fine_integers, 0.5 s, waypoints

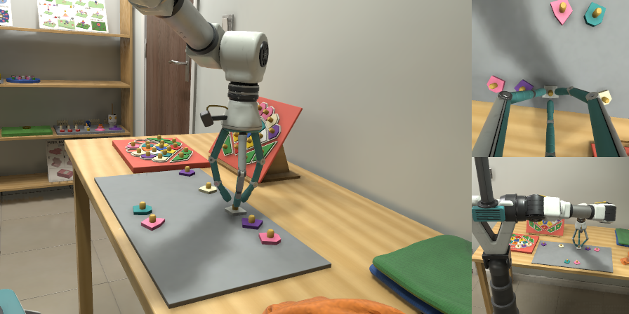R 457 -507 820, 0 0 -100, 56 83 0, 22, tips 0 -17 200, 15 9 200, -15 9 200. Base. Camera -68 -1098 1125, 63 73 -26, 76 -64 6
45696,-50668,82035,-9287,-30002,4,2209,0,-1740,19960,1481,887,19955,-1538,869,19977,0,0,0

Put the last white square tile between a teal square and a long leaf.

45760,-50601,80684,-9300,-30054,47,2159,0,-1706,19947,1447,877,19958,-1525,873,19982,6,5,1
